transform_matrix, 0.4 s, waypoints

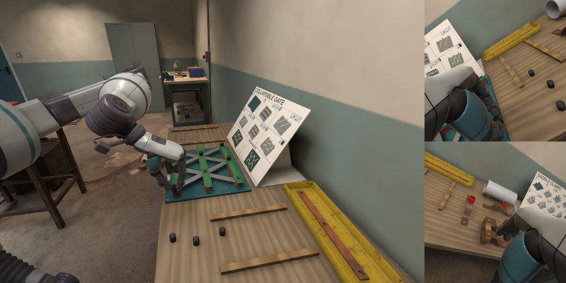R 629 -171 171, 0 0 -100, 100 0 0, 119, tips 21 -14 152, 30 130 154, 6 130 155. L 631 226 71, 7 2 -100, -94 -33 -7, 1, tips 21 -41 153, 24 -71 155, 9 -54 81. Camera 826 -196 424, -16 89 -43, 99 17 -2
right matrix: 0.000 1.000 0.000 0.629 1.000 0.000 0.002 -0.171 0.002 0.000 -1.000 0.171; gripper: 0.119; thumb: 0.021 -0.014 0.152; index: 0.030 0.130 0.154; middle: 0.006 0.130 0.155
left matrix: 0.328 -0.942 0.071 0.631 -0.945 -0.327 0.021 0.226 0.004 -0.074 -0.997 0.071; gripper: 0.001; thumb: 0.021 -0.041 0.153; index: 0.024 -0.071 0.155; middle: 0.009 -0.054 0.081

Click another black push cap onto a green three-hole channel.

right matrix: 0.000 1.000 -0.001 0.629 1.000 0.000 0.000 -0.171 0.000 -0.001 -1.000 0.171
left matrix: 0.328 -0.942 0.068 0.594 -0.945 -0.327 0.019 0.338 0.004 -0.071 -0.997 0.071; gripper: 0.000; thumb: 0.023 -0.053 0.150; index: 0.026 -0.061 0.152; middle: 0.009 -0.055 0.079
